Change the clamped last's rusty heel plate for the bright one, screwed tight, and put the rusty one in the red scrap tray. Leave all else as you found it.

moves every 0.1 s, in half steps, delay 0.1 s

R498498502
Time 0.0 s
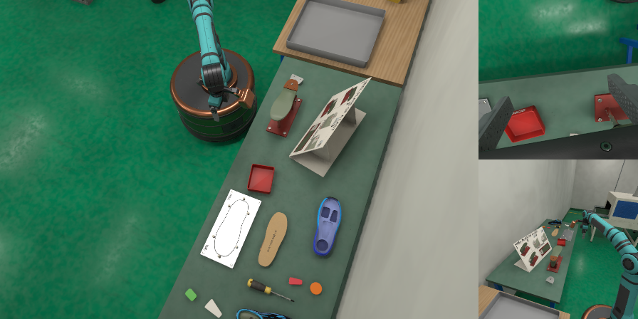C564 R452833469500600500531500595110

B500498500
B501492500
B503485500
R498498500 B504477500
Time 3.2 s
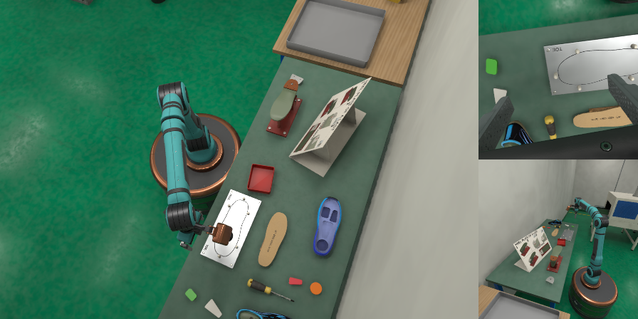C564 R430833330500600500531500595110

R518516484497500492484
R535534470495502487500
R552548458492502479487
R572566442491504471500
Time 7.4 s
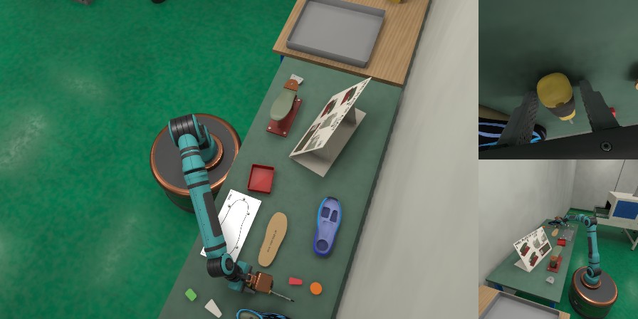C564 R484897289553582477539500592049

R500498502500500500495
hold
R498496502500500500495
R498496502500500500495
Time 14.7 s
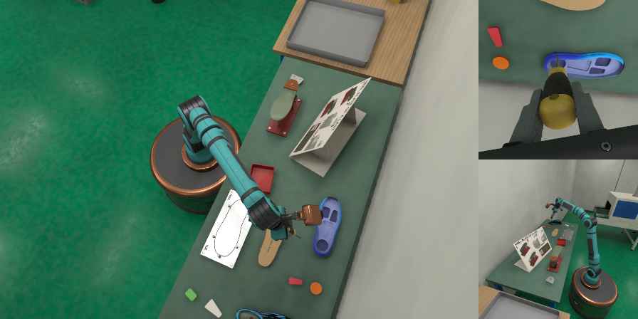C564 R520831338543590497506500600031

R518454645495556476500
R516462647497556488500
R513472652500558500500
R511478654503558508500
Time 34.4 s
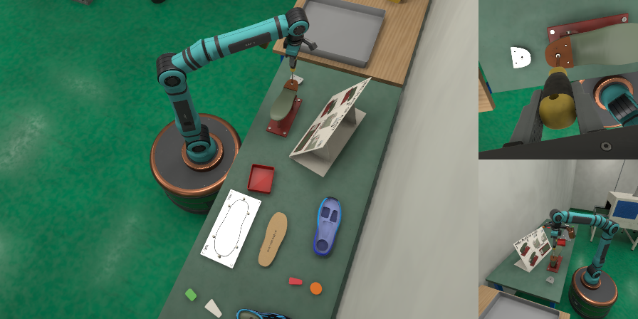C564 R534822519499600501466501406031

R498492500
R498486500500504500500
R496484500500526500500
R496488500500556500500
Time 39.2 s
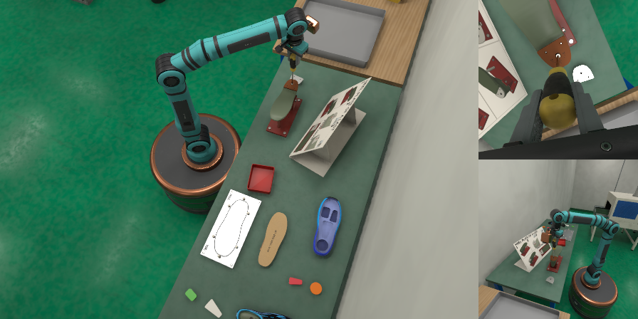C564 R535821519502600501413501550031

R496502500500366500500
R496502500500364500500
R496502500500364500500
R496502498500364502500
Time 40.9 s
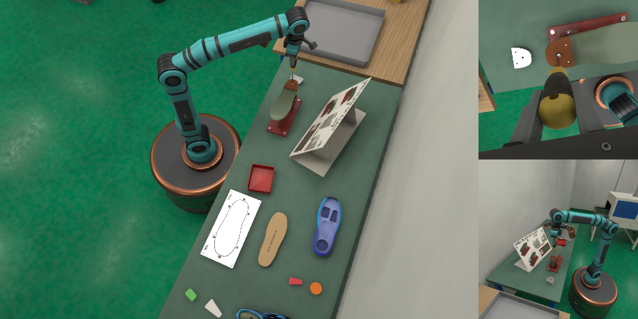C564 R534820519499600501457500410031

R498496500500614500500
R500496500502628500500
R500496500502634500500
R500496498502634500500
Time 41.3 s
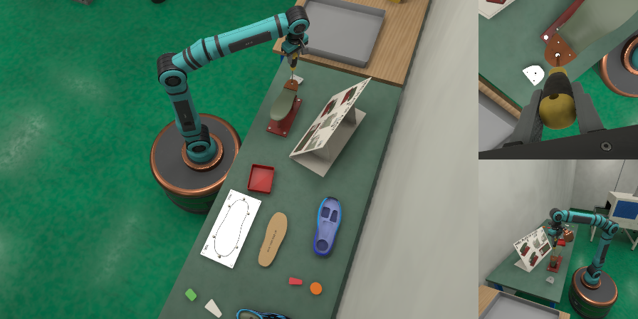C564 R534820519499600502409500458031

R500498498500634500500
R500498498500632498500
R500498498500632498500
R500496498500630498500
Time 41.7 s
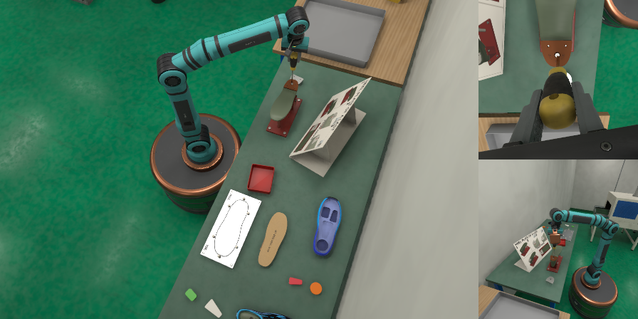C564 R535820519501600502408500539031

R498496496500632500500
R498496496500632500500
R498498496500632500500
R498498496500630500500
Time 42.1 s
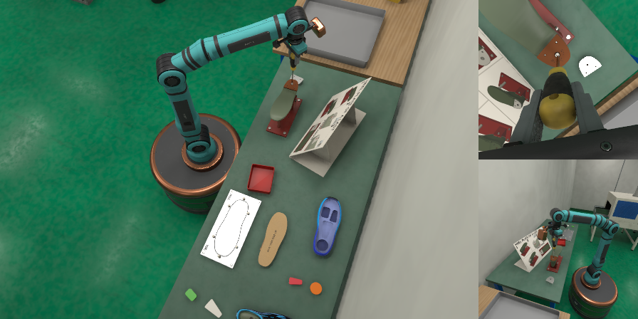C564 R535820519502600501466499594031

R498498496500628500500
R496496496498628500500
R496496496498628500500
R496496498500628500500
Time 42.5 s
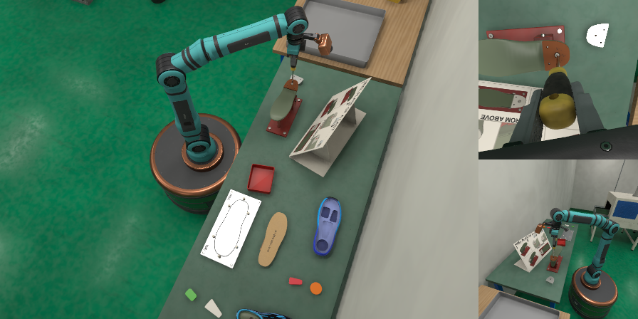C564 R535820518502600500544499590031

R496498498500628500500
R494498499500628502500
R494498499500630502500
R494496499500630502500
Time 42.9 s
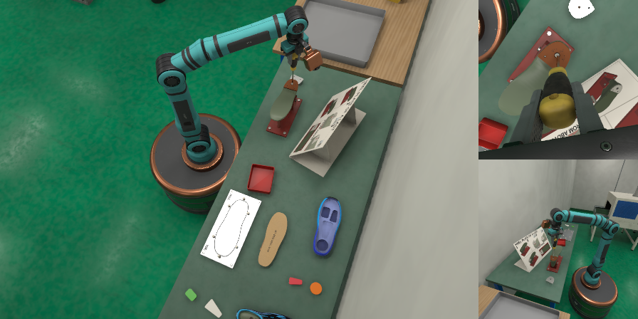C564 R534820518501600499595499531031

R496496498500620500500
R496496500500604500500
R496502500500576500500
R496510500500542502500
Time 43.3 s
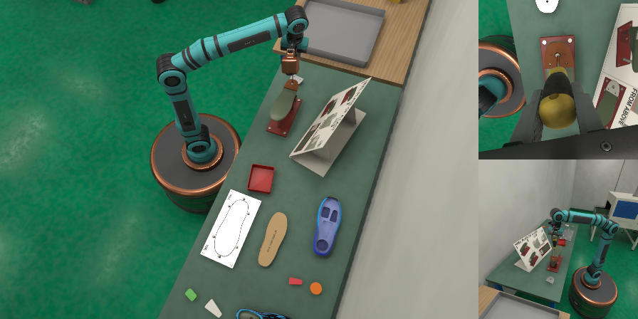C564 R534820518500600499592499461031

R498514498500504502500
R498508498500466500500
R500504498500432500500
R500502498500402498500
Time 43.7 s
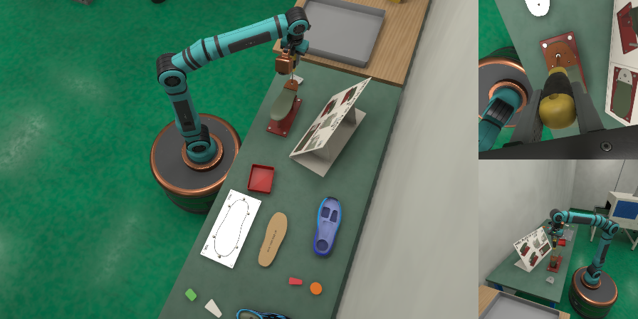C564 R534821518499600499593500462031

R500502498500382498500
R500502500500372498500
R500502500500370498500
R500502500500370498500
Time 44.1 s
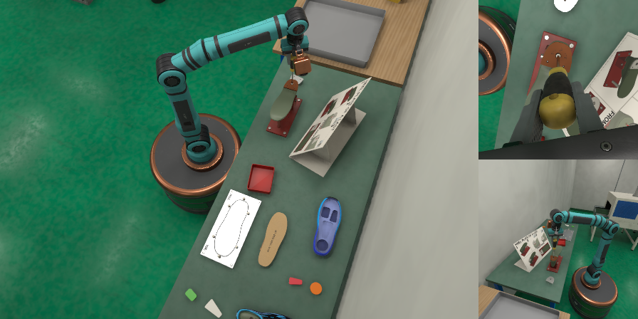C564 R534821518501600498595500532031

R500502500500370498500
R500502502502370498500
R500502502502370500500
R500502502502370500500
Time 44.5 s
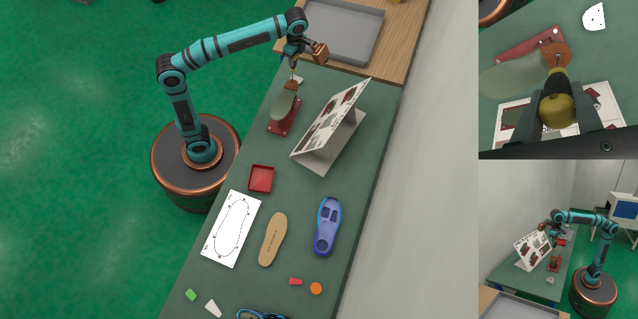C564 R535821518502600499543500590031

R498502502502370500500
R498502502502370500500
R496502502502370500500
R496502502502370500500
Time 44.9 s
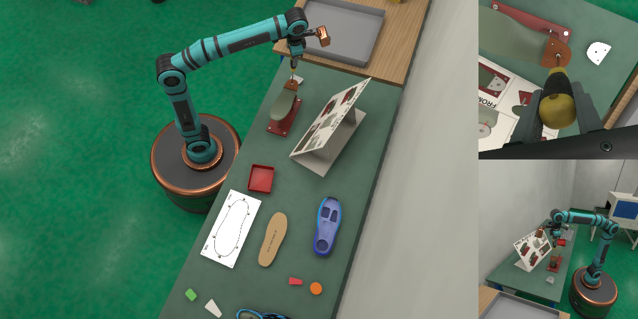C564 R535821519502600500466500594031

R496502502502370500500
R496502502502370500500
R496502500500368500500
R496502500500366500500
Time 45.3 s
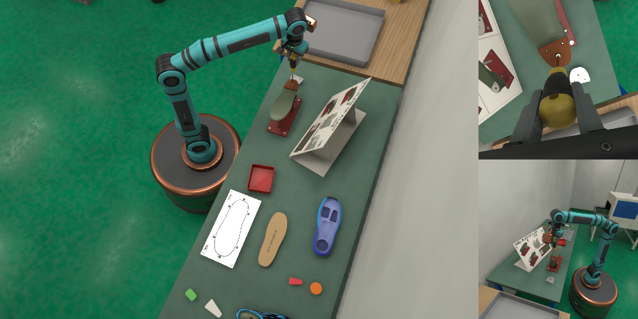C564 R535821519502600502409501541031

R496502500500364502500
R496502500500364502500
R496502498500364502500
R494502499500364500500
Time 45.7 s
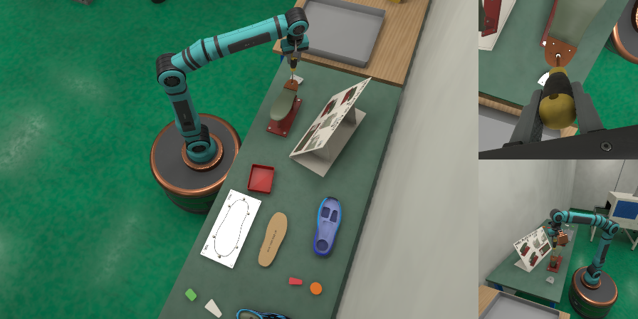C564 R534821519500600502408500460031

R494502497500378500500
R496502498500398500500
R498502498500432502500
R498502498500464502500
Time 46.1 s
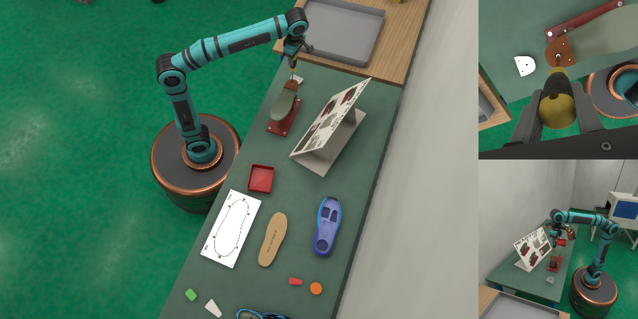C564 R534821519499600501457501410031

hold
R496502498500496500500
hold
hold
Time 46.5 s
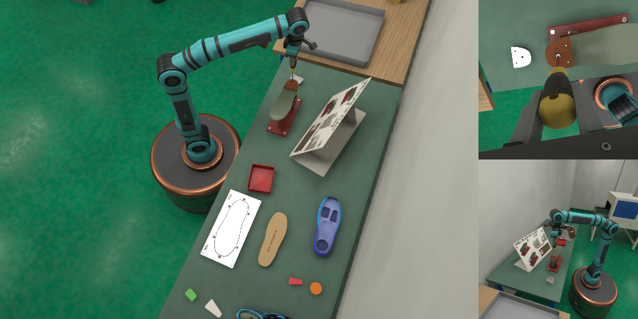C564 R534821519499600501466501406031

R498496500
R498488500
R498484500500520500500
R496486500500546500500
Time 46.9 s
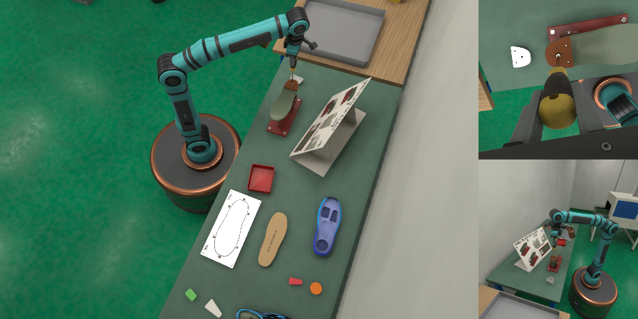C564 R534820519498600501463500407031

R498492500500580500500
R498496500500608500500
R500496500500626500500
R500496500502632500500
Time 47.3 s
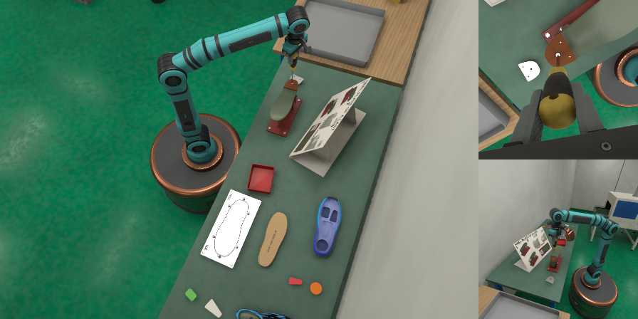C564 R534820519499600501417500444031

R500496498502634498500
R500498498500634498500
R500496498500634500500
R500496498500632500500
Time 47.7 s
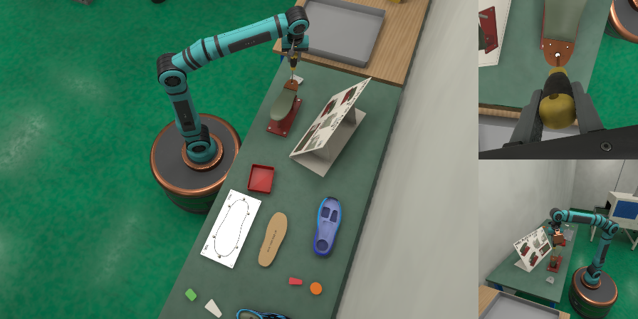C564 R535820519500600502403500524031

R500498498500630498500
R498498496500628498500
R498496496500628498500
R498496496500630500500
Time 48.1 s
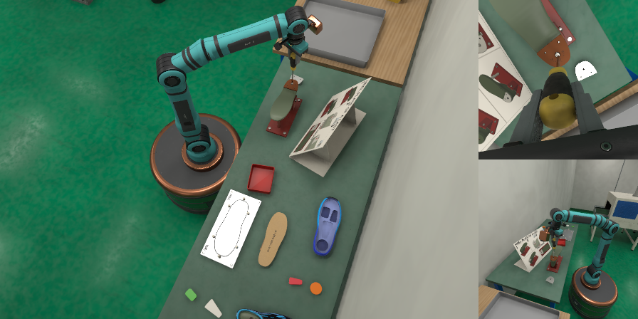C564 R535820519502600501450500586031

R498498496500632500500
R498498496500632500500
R496498496500632500500
R496496496500630500500
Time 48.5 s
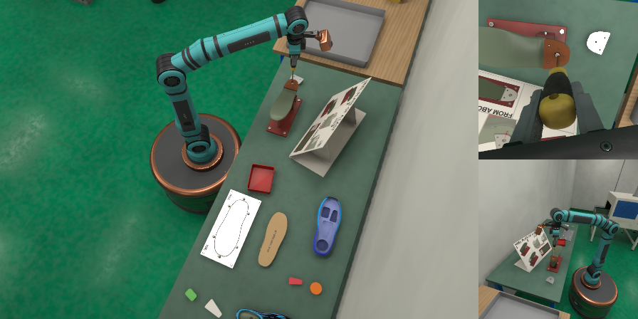C564 R535820518502600500529499596031

R496496498500628500500
R496496498500628502500
R496498498500628502500
R496498498500628502500
